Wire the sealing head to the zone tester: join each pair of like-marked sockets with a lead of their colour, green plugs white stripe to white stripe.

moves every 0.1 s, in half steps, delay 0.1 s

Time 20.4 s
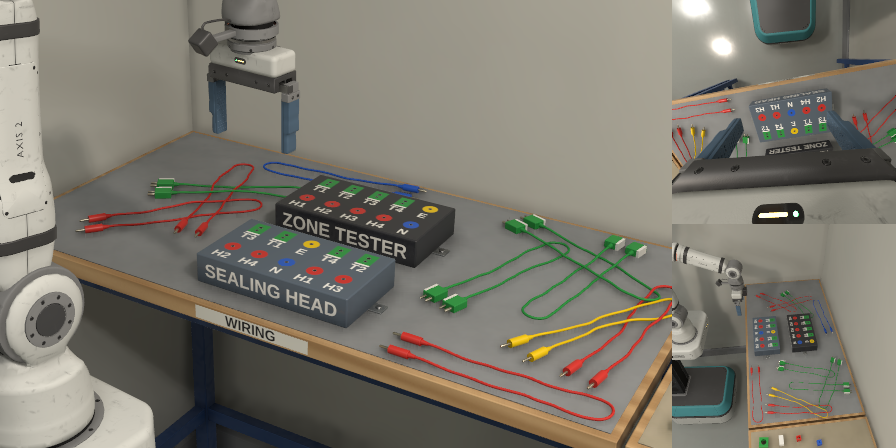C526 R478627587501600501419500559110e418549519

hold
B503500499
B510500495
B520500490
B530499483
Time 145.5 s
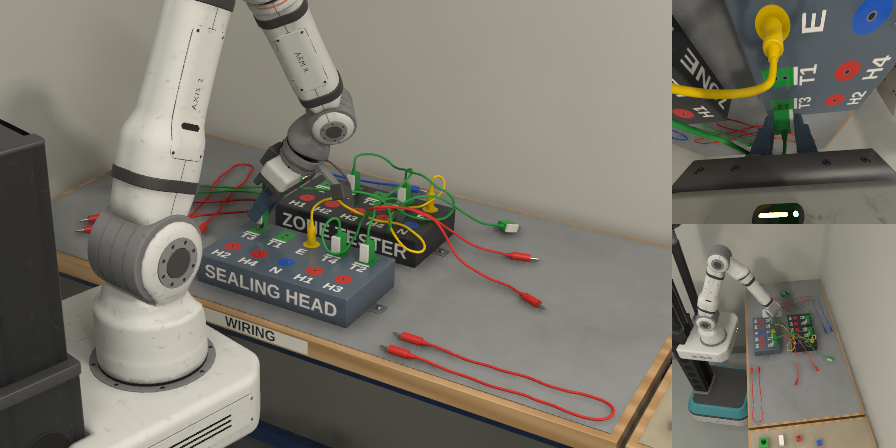C526 R476677638453583529448500415024e468555577

R498502501
R500506500
R500508500
R500508500
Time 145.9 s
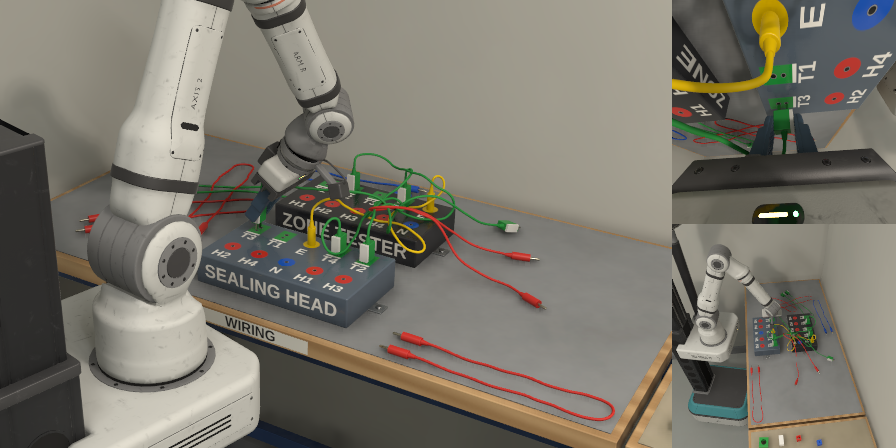C526 R475678638453583529448500414024e468555577

R499508498
hold
hold
R499510498
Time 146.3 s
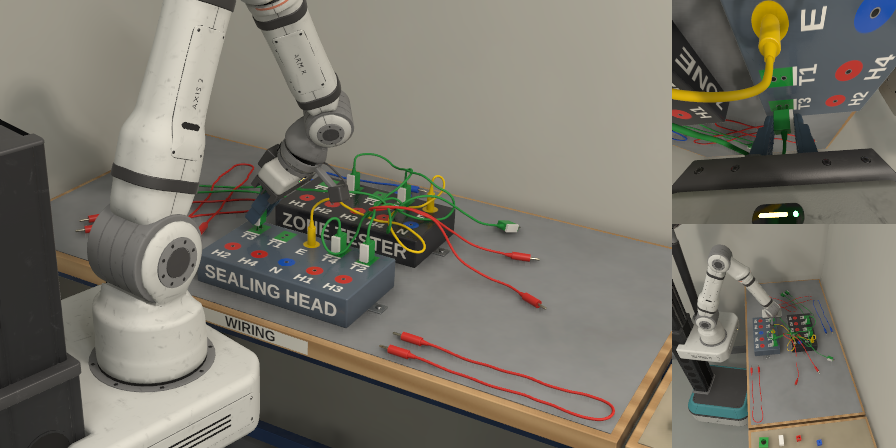C526 R475679638453583530448501415024e468555578

R499514498
hold
hold
hold
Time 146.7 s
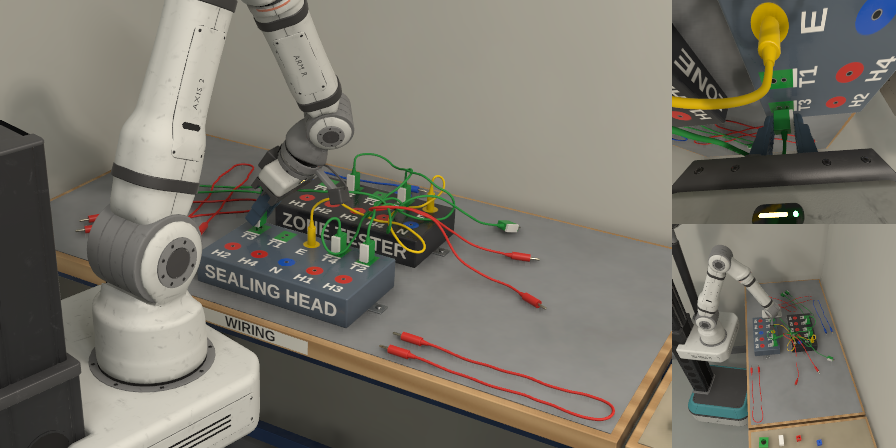C526 R475679638452583530448501415024e469556578

hold
R500502500501498504500
R500498500505498509500
R500498500503498508500
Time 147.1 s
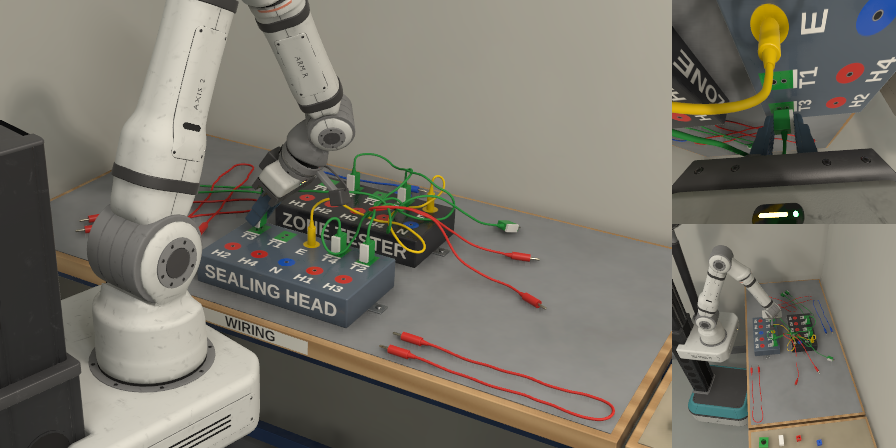C526 R475679638451582530448500415024e469556579

R498500501
R498504501
R497506500
R497508500
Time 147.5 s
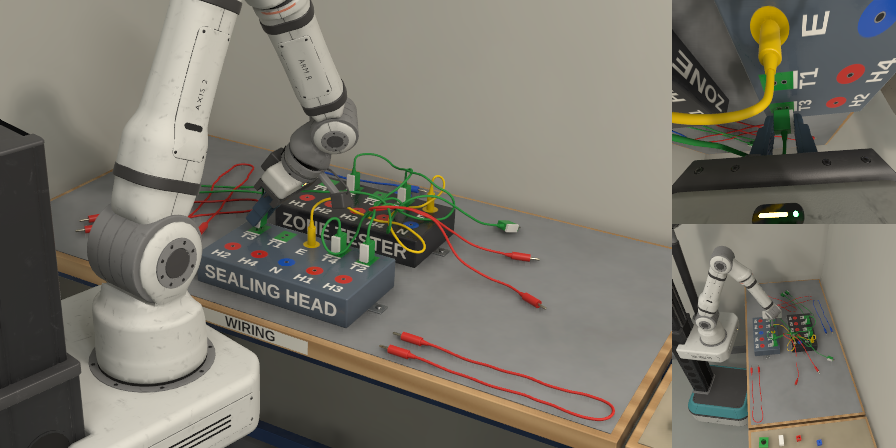C526 R475679638449581531448500415024e470557579

hold
hold
R497512500
R497518500
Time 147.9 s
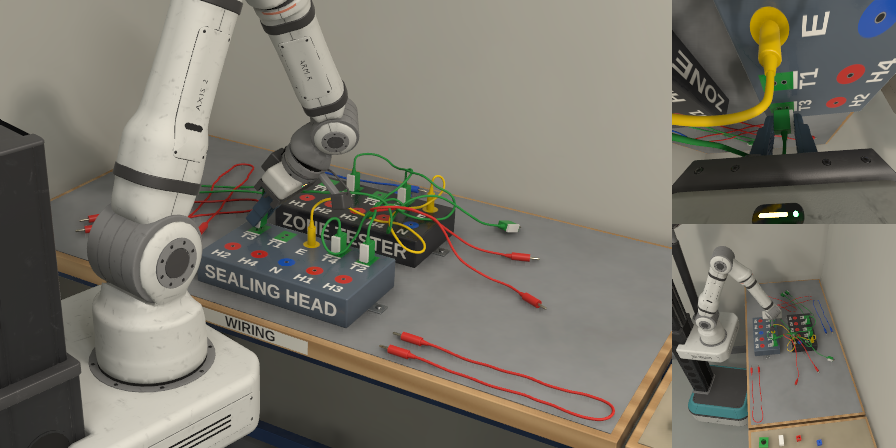C526 R475679638449580531447500415024e471557579

R496526501
R494532502
R494534502
R494532502
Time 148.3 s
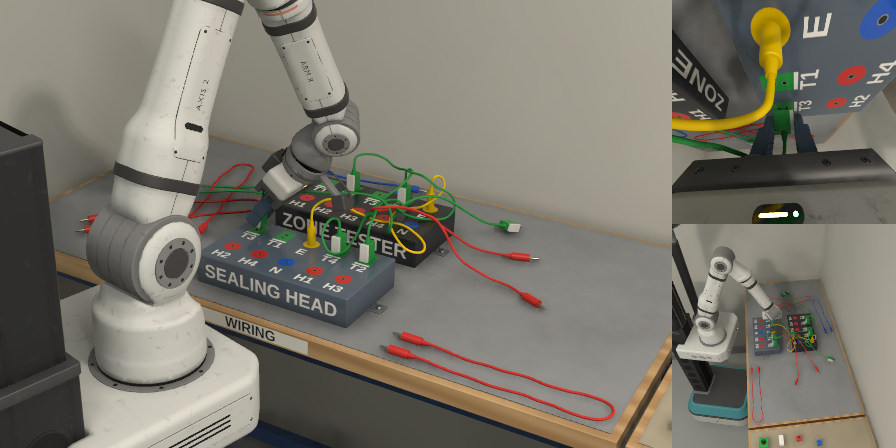C526 R475680638448579532448501414024e472557580

R497520502
R498510501
R498506501
hold
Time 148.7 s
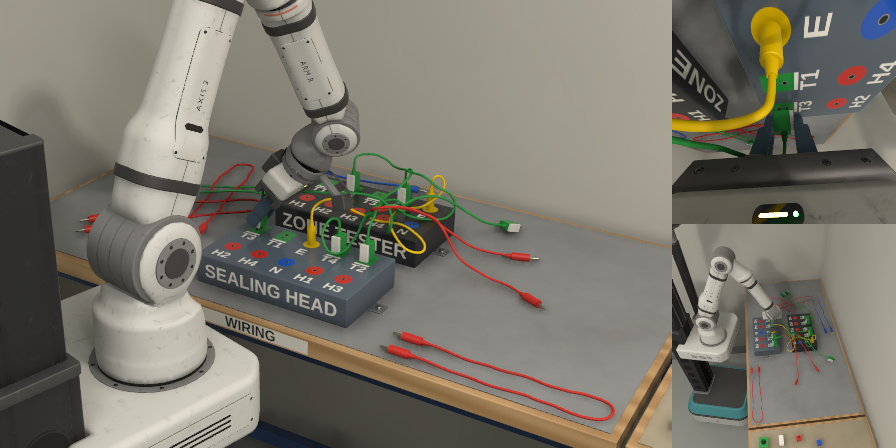C526 R475680638449580531448500414024e471557580

hold
R498498501
R498492501
R498486501
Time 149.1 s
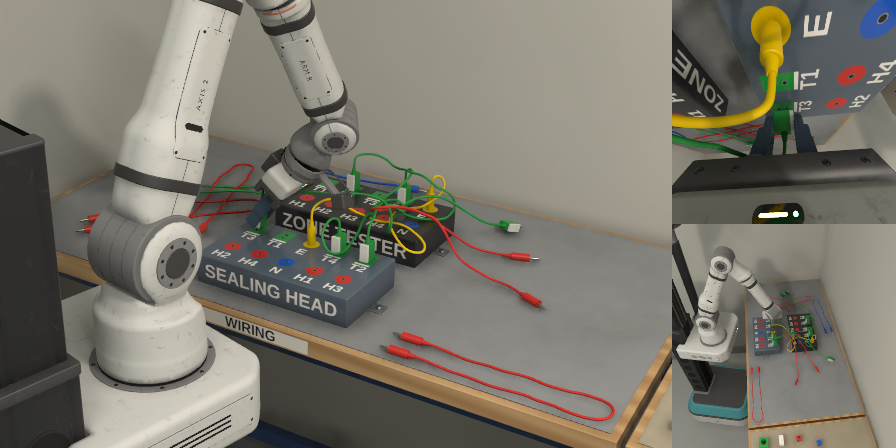C526 R475680638449581530448500414024e471557579

R498478501
R497480500
R500484500
hold
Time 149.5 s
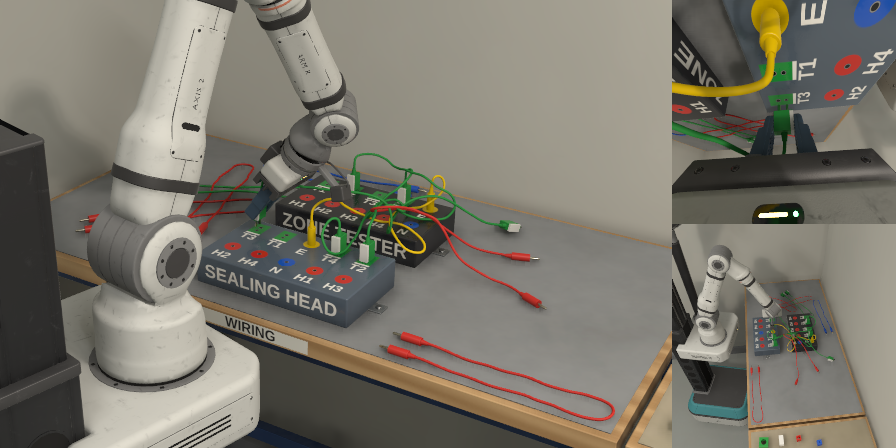C526 R475676638449580531448500414024e469556577

hold
hold
R500506500497500492500
R498510501493500485500
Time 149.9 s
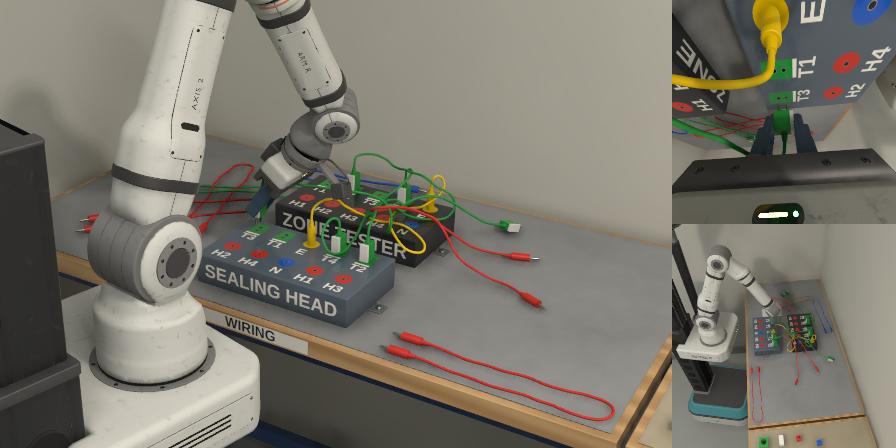C526 R475676638449581530448500414024e468555577

R498512501
R500510500
R502510499
R499510498
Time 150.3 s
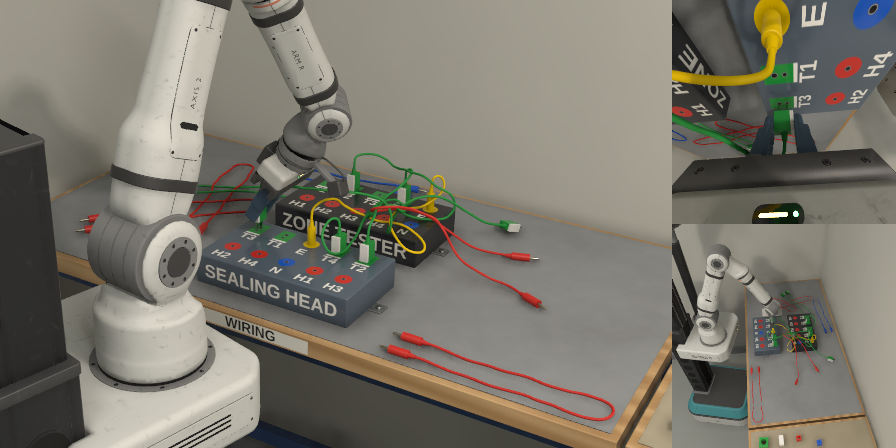C526 R475678638454584528448501414024e467555577

R497510500
R500510500
hold
R500504500499500498500
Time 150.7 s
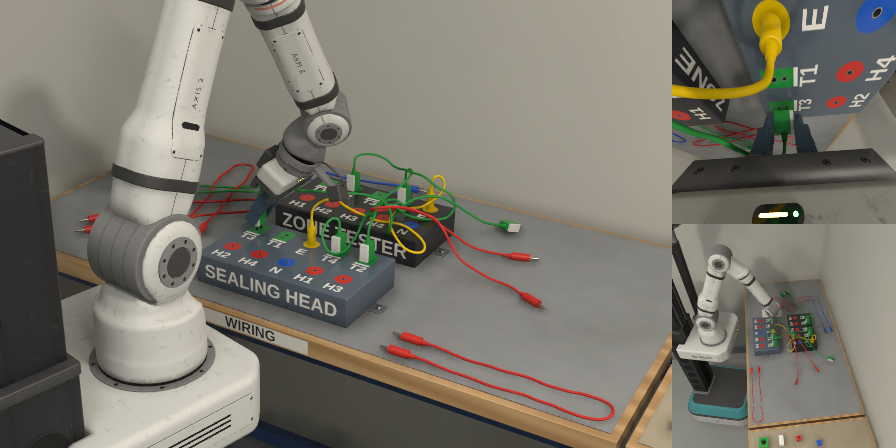C526 R475679638454584529448501414024e468556578

R500504500
hold
hold
R500508500
R500512500
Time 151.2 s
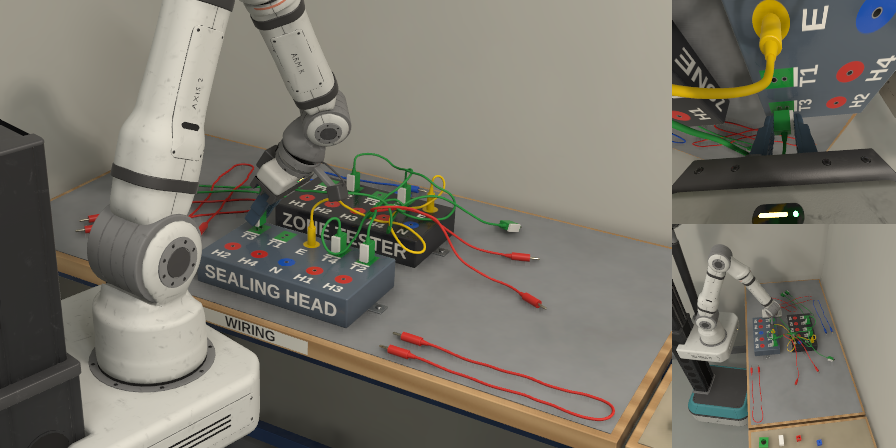C526 R475679638454584528448501414024e468556578

hold
hold
R500512500
R500518500
R498526501
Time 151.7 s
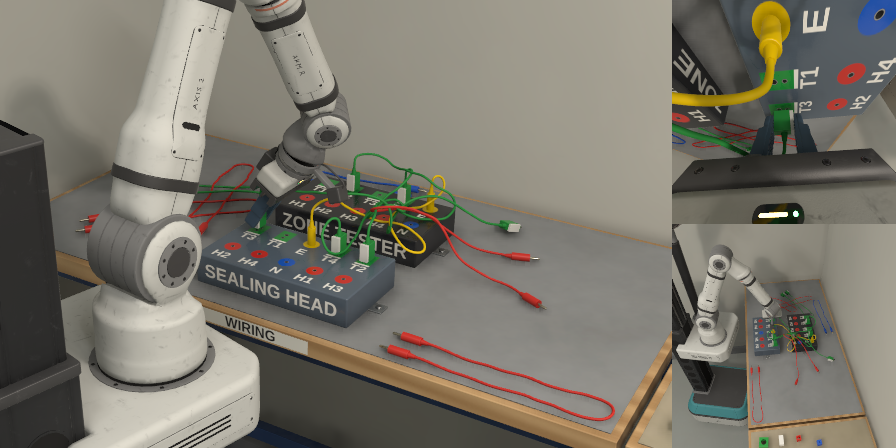C526 R475680638454584528448501414024e468556579

R497530502
R496524501
R497522502
R498510501
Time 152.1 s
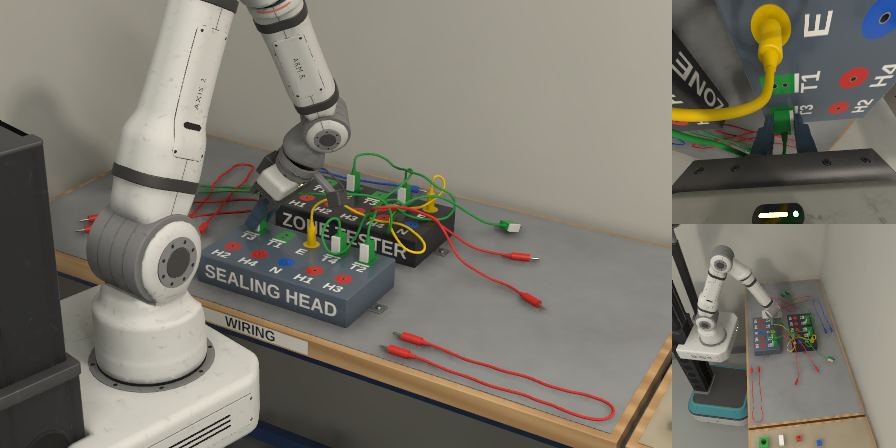C526 R475682638454584529448501414024e469556580

R500500500
R500498500
hold
hold
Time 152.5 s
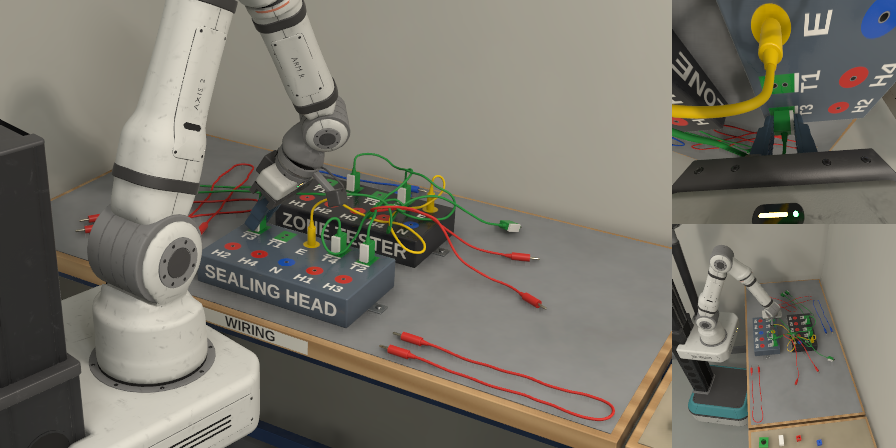C526 R475682638455585528448501414024e469556579

R500502500
R500506500500500500516
hold
R500508500
hold
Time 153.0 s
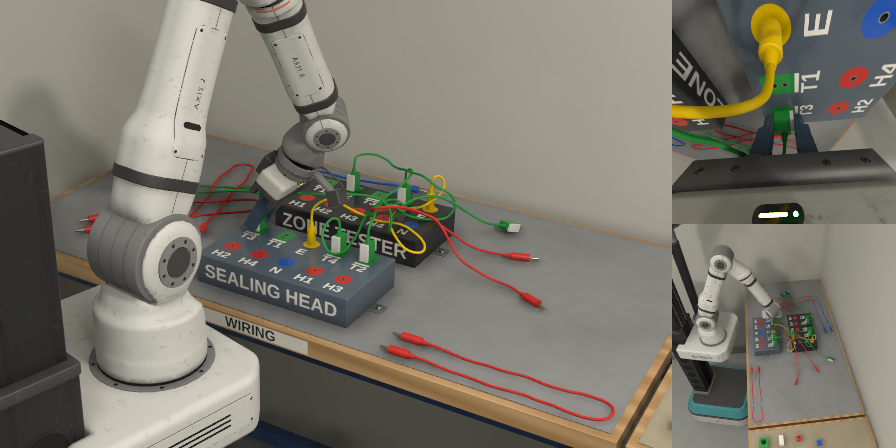C526 R475682638455585528448501414029e469556580

hold
hold
hold
hold
R506482495
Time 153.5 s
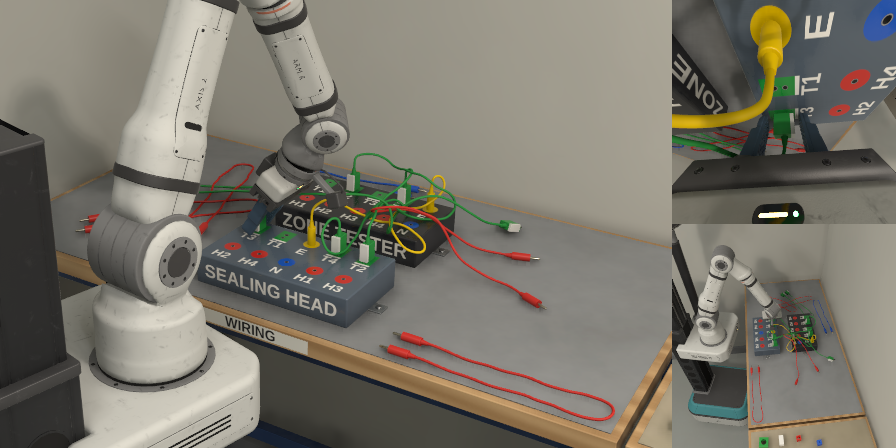C526 R475683638455585528448501414040e469557580

R515460491
R521434489
R524418489
R525412493499498498500
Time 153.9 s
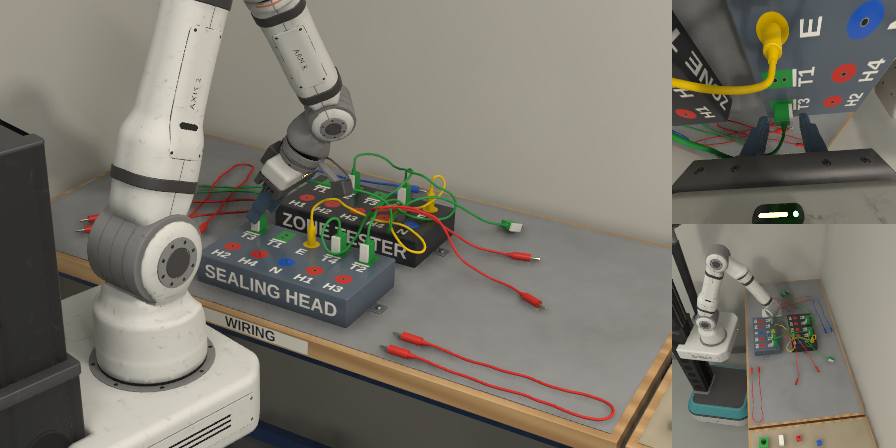C526 R477675637455585528448501414040e466554575

R530418500499494496503
R549442511500488487500
R567468519500482480500
R584488524499476473500
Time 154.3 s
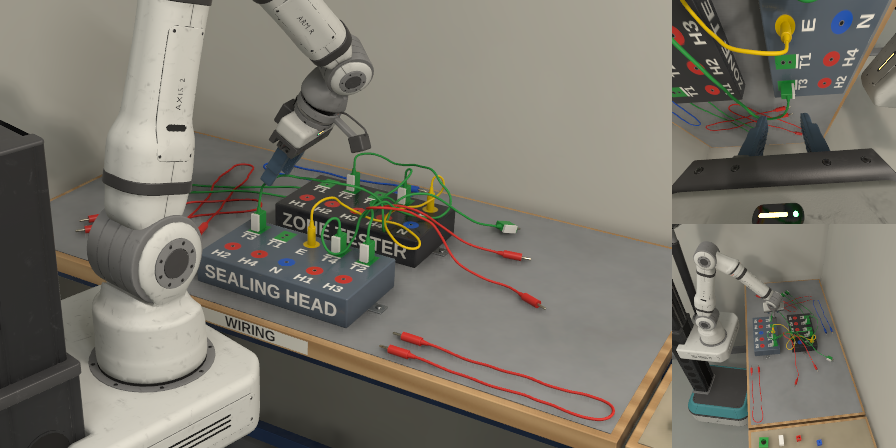C526 R484659636458587526452503412042e461551567

R590498524498474471500
R592502525498474471500
R594502526500474470500
R594502526500474470500
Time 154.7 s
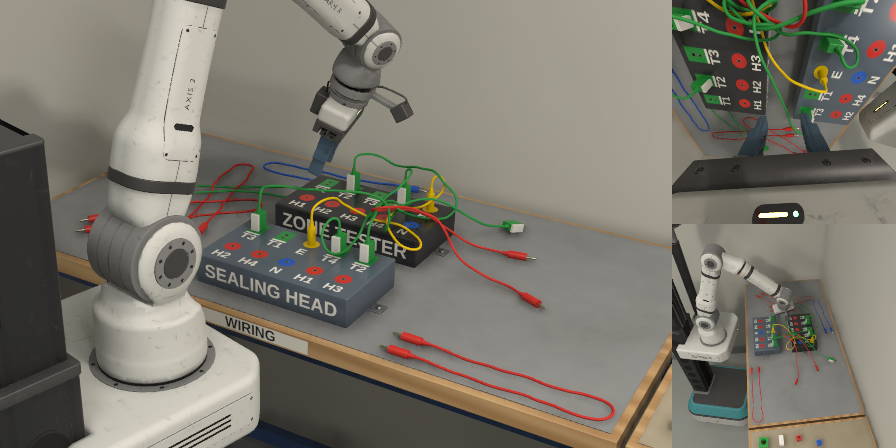C526 R503657641471594518470509405042e466554572

R592502525500474470500
R594504526500474470500
R594502526500474470500
R592502528498474471500
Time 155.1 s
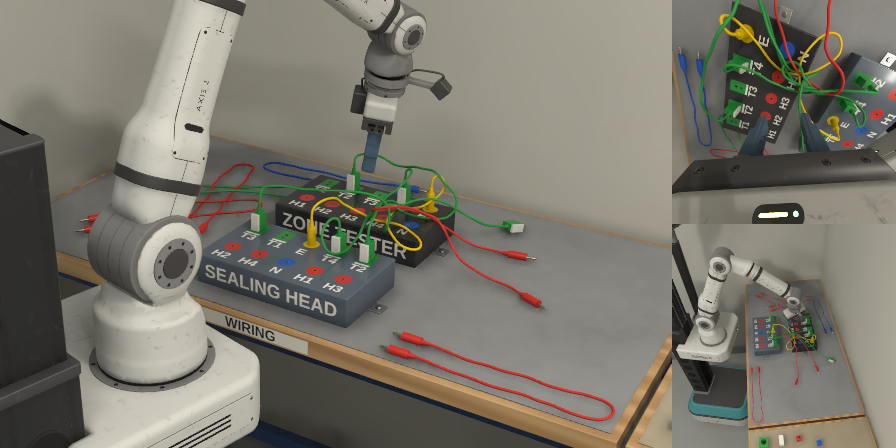C526 R523658646489598514491513401042e473557579

R592502528500474470500
R594502526500474470500
R594500526500474470500
R594500526500474470500
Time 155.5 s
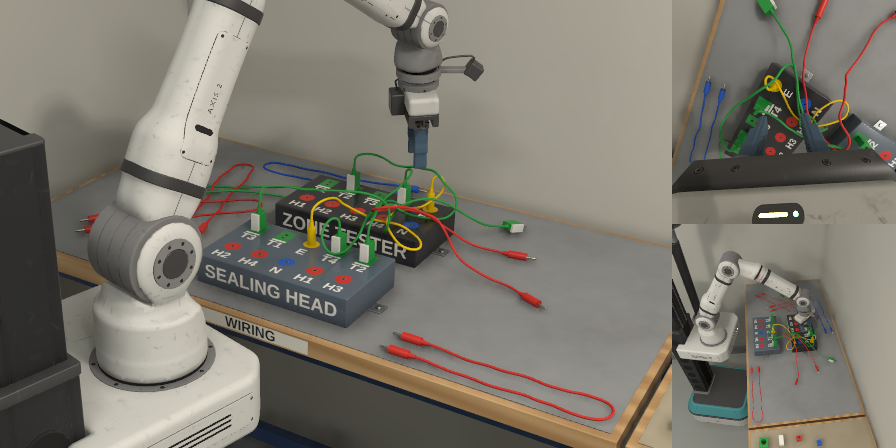C526 R542658652508599512512511401042e479561585

R593502529500474470500
R592510528500474470500
R590522529501474472500
R584542527499476473500
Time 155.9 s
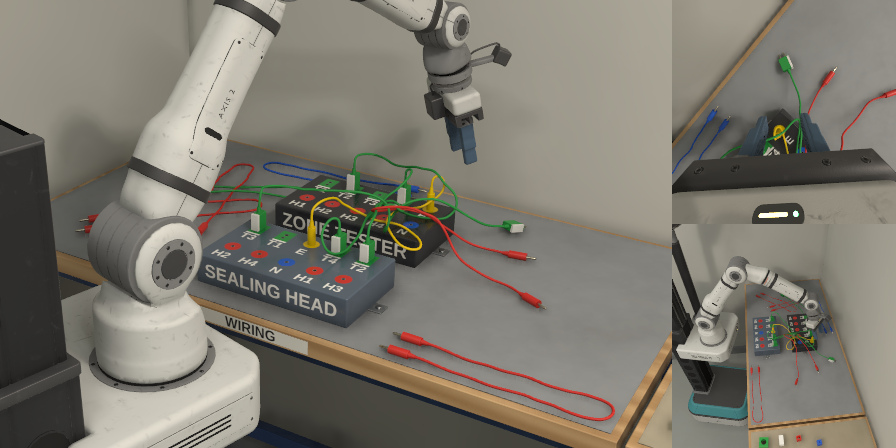C526 R562659657526596514533505406042e486566590

R577558524500478474500
R559574518500484480500
R541578511500490487500
R520566507
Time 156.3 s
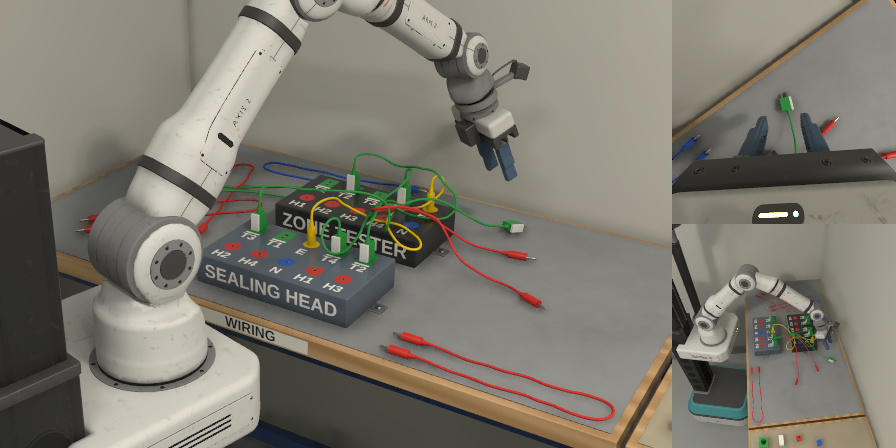C526 R578670662539590518547497412042e495575596

R507546502500498497500
R499522498
R499508498
hold
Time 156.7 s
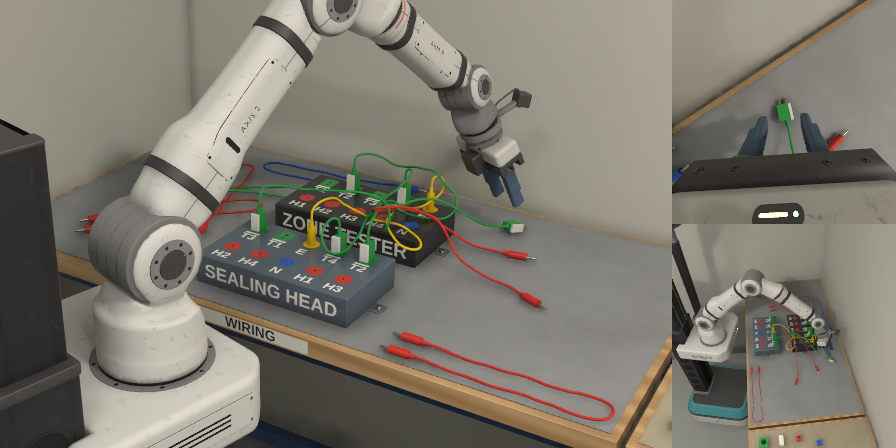C526 R581680663541589519549496413042e499579599

hold
R499484498502500499495
R499466498500500500500
R498450497496506501500
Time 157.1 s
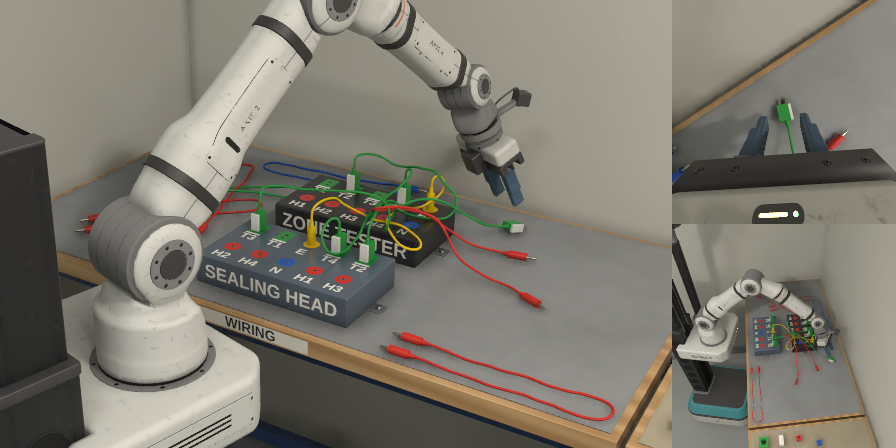C526 R581678663542589520549496413038e498579598

R499448496488512501500
R498462491482518503500
R499476488476524506500
R496488485473528511500
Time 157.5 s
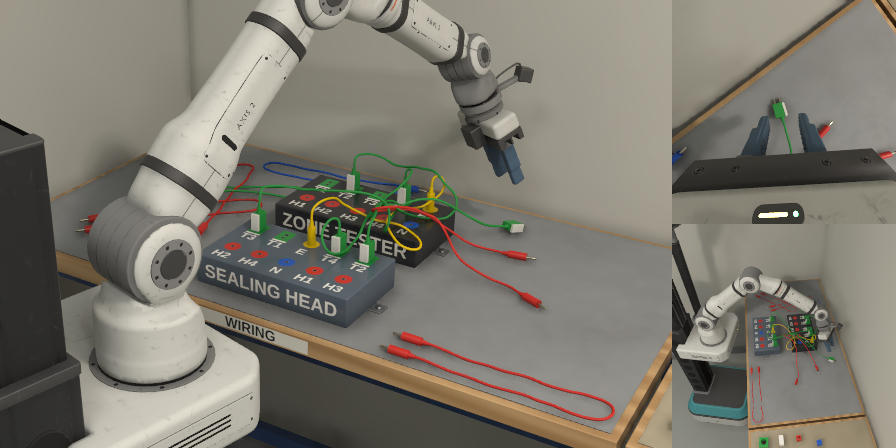C526 R580669662541591507541489409037e496577598

R495488486474530512500
R493488488477530516500
R492488486479530519500
R490490487484530522500
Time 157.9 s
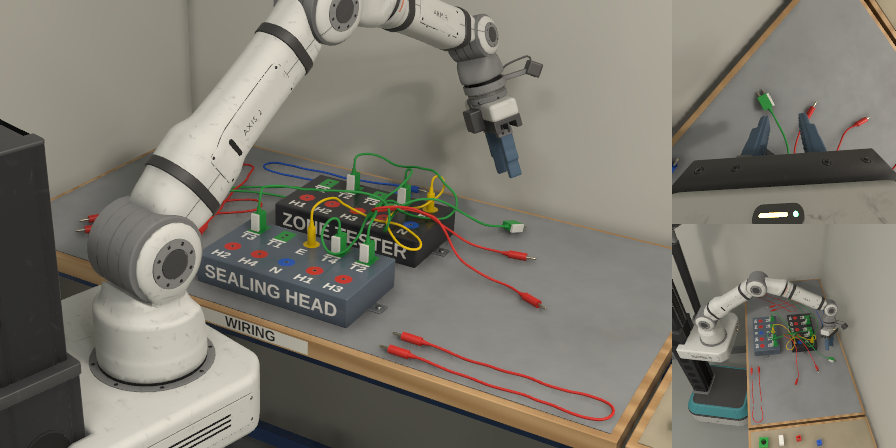C526 R579667659531594483523476406037e499584605

R491488489486530524500
R491486489490530523500
R491488492493526523500
R491490495496520518500
